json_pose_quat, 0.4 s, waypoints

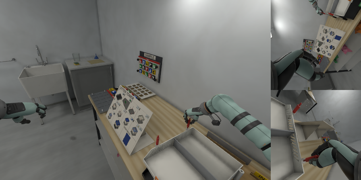R 416 -539 228, 11 -15 -98, 84 54 1, 5, tips 13 29 105, 18 49 106, 4 46 106. L 550 129 397, 55 5 -84, -27 95 -12, 28, tips 12 -19 105, 18 -60 106, 3 -60 105. Base. Head -26 26. Camera 91 -42 696, 79 -39 -47, -44 -90 1
{"right": {"position": [0.416, -0.539, 0.228], "rotation": [0.084, 0.476, 0.875, -0.039], "gripper": 0.005, "thumb": [0.013, 0.029, 0.105], "index": [0.018, 0.049, 0.106], "middle": [0.004, 0.046, 0.106]}, "left": {"position": [0.550, 0.129, 0.397], "rotation": [0.285, -0.150, 0.946, -0.020], "gripper": 0.028, "thumb": [0.012, -0.019, 0.105], "index": [0.018, -0.060, 0.106], "middle": [0.003, -0.060, 0.105]}, "base": [0.000, 0.000, 0.000], "head": [-0.457, 0.461]}

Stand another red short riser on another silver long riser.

{"right": {"position": [0.416, -0.539, 0.224], "rotation": [0.083, 0.476, 0.875, -0.034], "gripper": 0.000, "thumb": [0.013, 0.038, 0.102], "index": [0.017, 0.045, 0.105], "middle": [0.004, 0.041, 0.104]}, "left": {"thumb": [0.013, -0.020, 0.105], "index": [0.017, -0.060, 0.105]}}
